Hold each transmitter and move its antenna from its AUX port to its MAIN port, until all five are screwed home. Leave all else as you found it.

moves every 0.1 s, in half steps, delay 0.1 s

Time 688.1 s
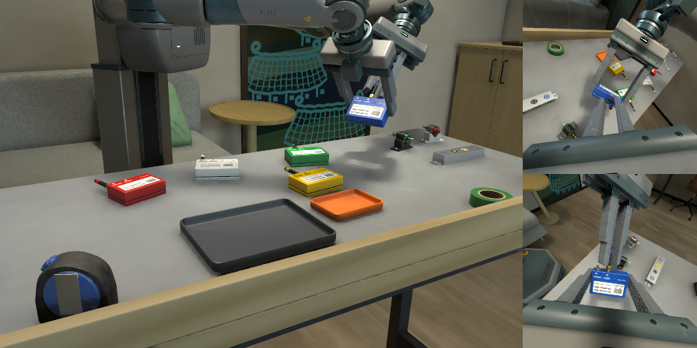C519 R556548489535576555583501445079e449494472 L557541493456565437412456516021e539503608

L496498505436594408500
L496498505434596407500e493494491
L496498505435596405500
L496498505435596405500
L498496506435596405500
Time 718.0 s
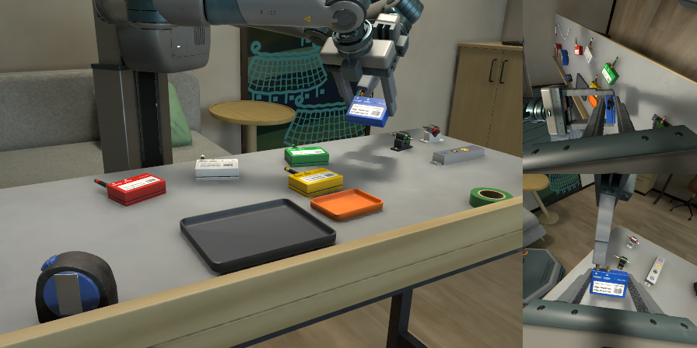C519 R556548489535576555583501445079e449494472 L552541497457564437516574565021e544510615

L496498505565404595500
L497498503565404595500e496488492
L497498503565404595500
L499496504563404594500
L499496504563404594500
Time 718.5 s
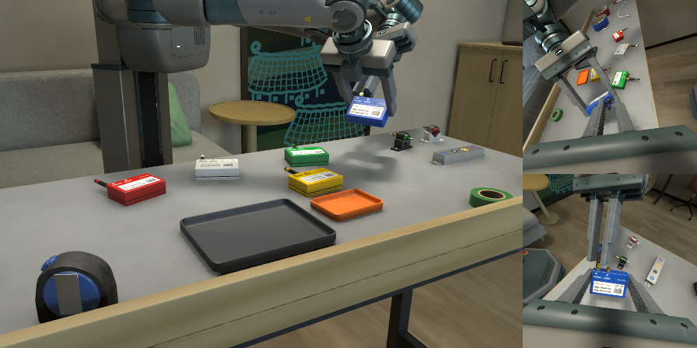C519 R556548489535576555583501445079e449494472 L552541497456565437433523570021e544509616

L499498504565404595500
L499498504562406591500e500490496
L497498503551424574500
L499496504536444554478
L499496504520468531500
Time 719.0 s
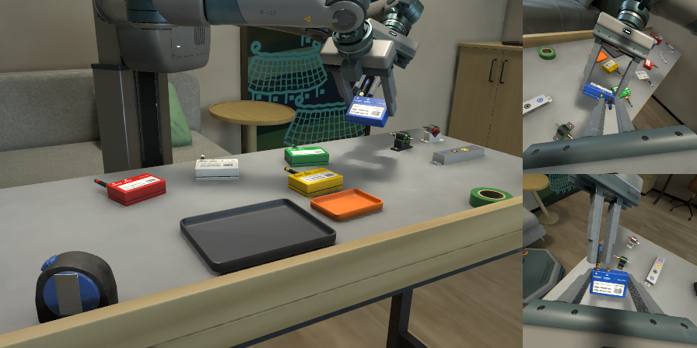C519 R556548489535576555583501445079e449494472 L552541497456564437413452512021e545508616

hold
L500498504504494506500
L499498504499502497500
L499498504481528472500
L499496504459558442500
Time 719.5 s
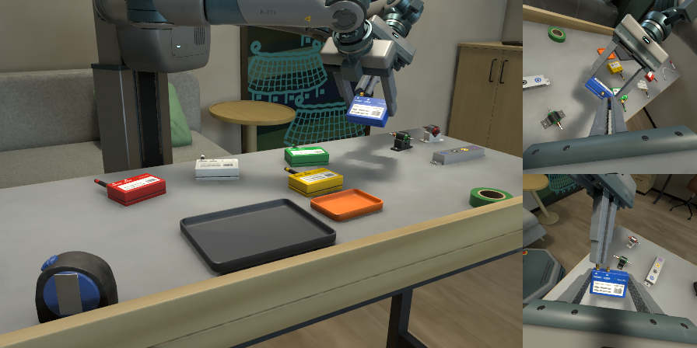C519 R556548489535576555583501445079e449494472 L552541497456564437419441496006e545508616

L499496504444582420500
L499496504438592409500
L499498504435596405500e493502491
L499498504433598405500
L499498504433598405500
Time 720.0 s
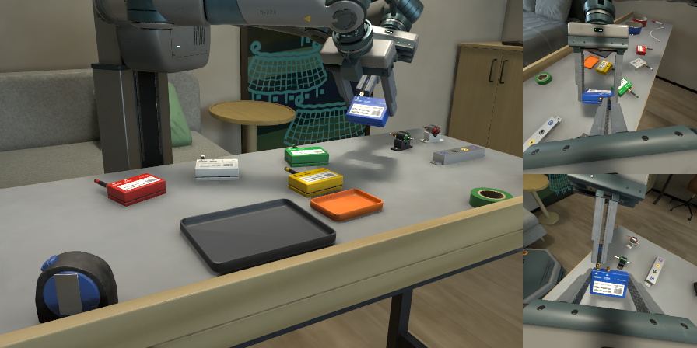C519 R556548489535576555583501445079e449494472 L552541497456565437414491551006e545509616

L499496504433598405500
L498496506434598403500
L496496505434600403500
L498496506434600403500e492500493
L498496506433600405500
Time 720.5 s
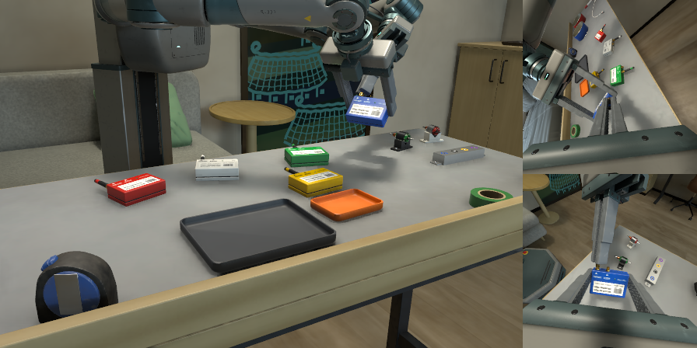C519 R556548489535576555584501445079e449494472 L552541496457565437480561577006e544510615

L498498506433600405500
L498498506433598405500
L498498506433598405500
L498498506434598403500e497498490
L498498506434598403500
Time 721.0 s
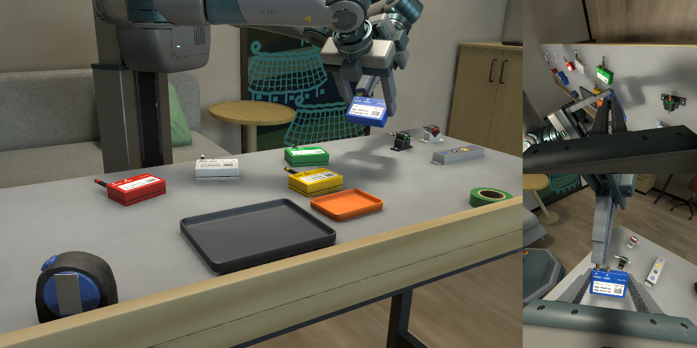C519 R556549489535576555583502445079e449494472 L552541496457564437566571526006e543512615

L498498506434598403500
L500498506435598404500
L500498506435598404500
L500498506434598403500
L500498506434598403500
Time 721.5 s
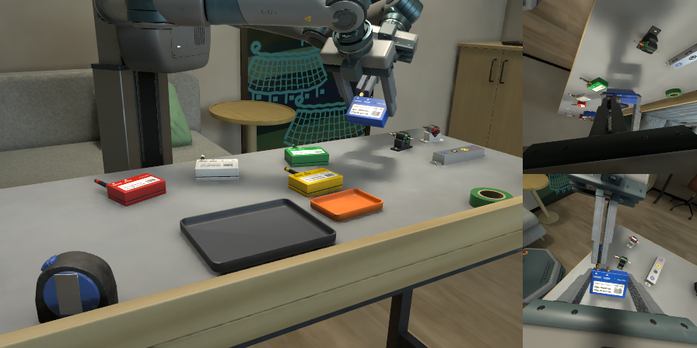C519 R556549489535576555583501445079e449494472 L552541496457564437586510451006e543512614

L500498506434598403500e498496495
L500498506434598403500
L500498506434598403500
L500498506434598403500
L500498506433598405500
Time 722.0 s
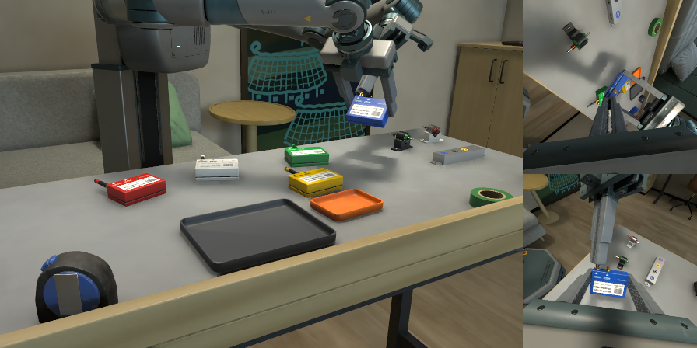C519 R556549489535576555583501445079e449494472 L552541496457564437522439423006e543513615

L500498504438594409500
L500498504454568434500
L500498504474540461500
hold
L500498504496506494500
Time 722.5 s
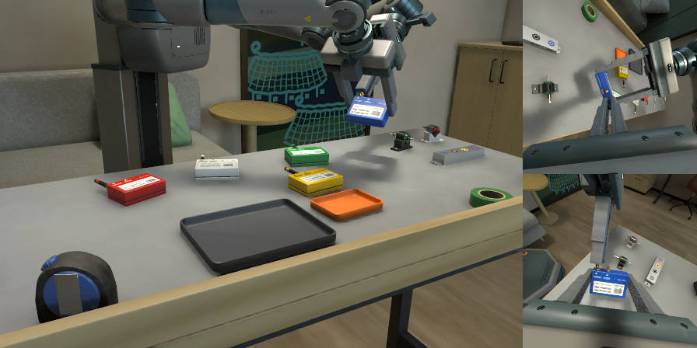C519 R556548489535576555583502444079e449494472 L552541496456564437449425458006e542513614

hold
hold
hold
L500496506500498500515
hold
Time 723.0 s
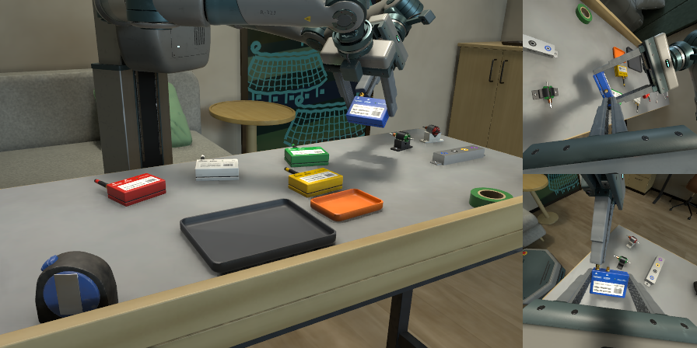C519 R556549489535576555583502445079e449494472 L552541497456564437446426461018e542513614

hold
hold
L497498503502496505500
L497498503519472528500
L497498503539442557500e498490493
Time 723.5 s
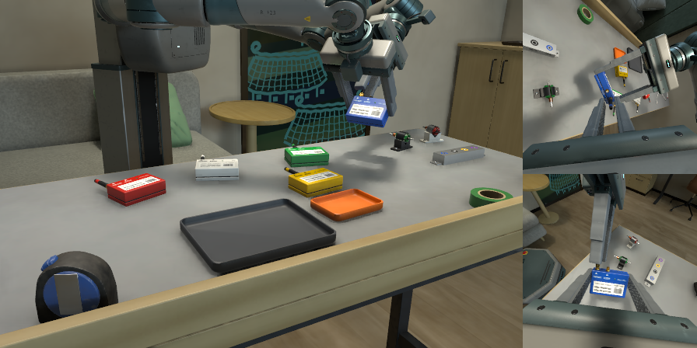C519 R556548489535576555583501445079e449494472 L552541497457564437447425460021e543514614

L497496503554420580500
L499496504561410589500
L499496504562406591500
L499496504563404594500
L499498504565404595500
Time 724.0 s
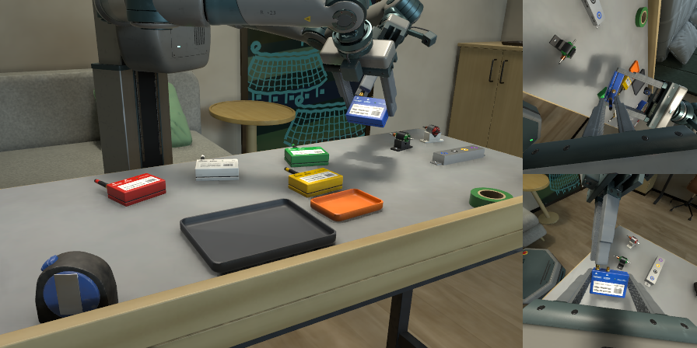C519 R556548489535576555583501445079e449494472 L552541497456564437520438424021e543513614

L499498504565404595500e498488495
L499498504565404595500
L499496504565404595500
L498498506565404595500
L498498506565404595500
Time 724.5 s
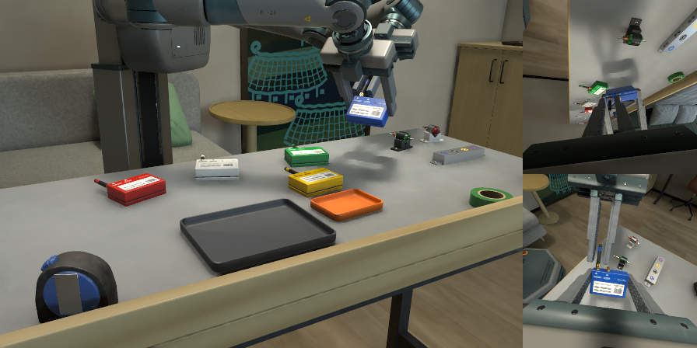C519 R556548489535576555583501445079e449494472 L552541497456564437585507448021e543512615

L499498504565404595500
L497498503565404595500e498488495
L497496503563404594500
L499496504563404594500
L499496504563404594500
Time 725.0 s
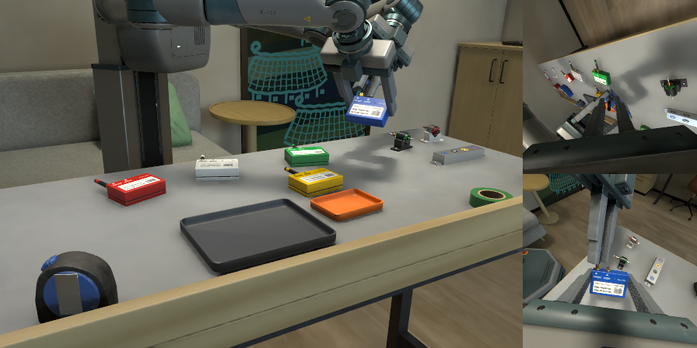C519 R556548489535576555583501445079e449494472 L552541497457564437570568522021e544511615

L499498504565404595500
L497498503565404595500
L496498505565404595500
L496496505565404595500e498490495
L498496506563404594500
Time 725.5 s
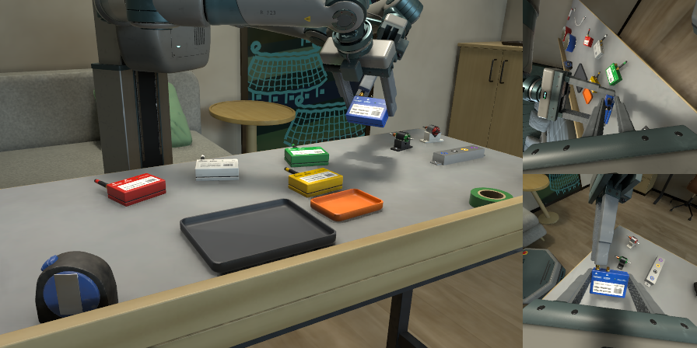C519 R556548489535576555583501445079e449494472 L552541497457565437488565575021e544511615

L499496504563404594500
L499498504563404594500
L499496504565404595500
L497496503565404595500e495488496
L497496503565402595500
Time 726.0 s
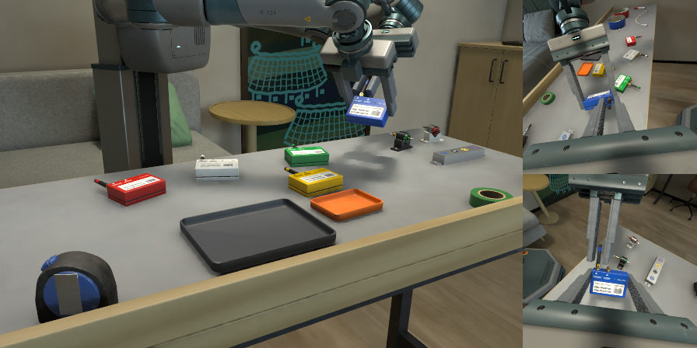C519 R556548489535576555583501445079e449494472 L552541497456565437418500557021e545509616

L499498504562406591500
L499498504549424574500
L499498504536444554478
L499498504520468531500
hold
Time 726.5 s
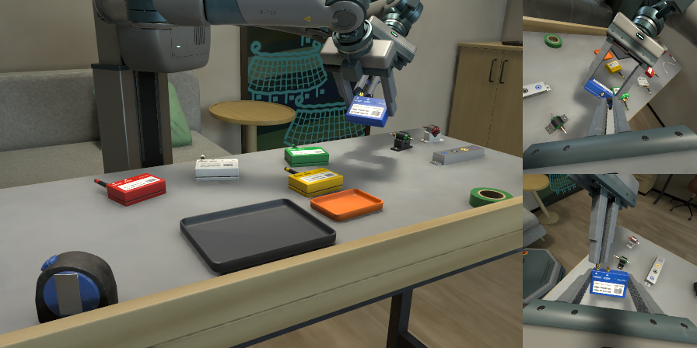C519 R556548489535576555583501445079e449494472 L552541497456564437417444500007e545508616

L499498504504494506500
L499498504499502497500
L499498504481528472500
L499498504459558442500
L499498504444582420500e493500491
